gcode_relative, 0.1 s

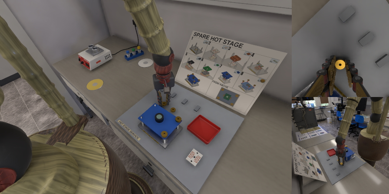R 244 487 36, 0 0 -100, 93 38 0, 23. Base. Camera 335 0 615, -25 64 -73, 96 25 -10

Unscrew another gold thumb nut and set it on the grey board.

G91 G1 X-0.1 Y-0.3 Z-0.4 A0.0 B0.0 C0.0 S19.7
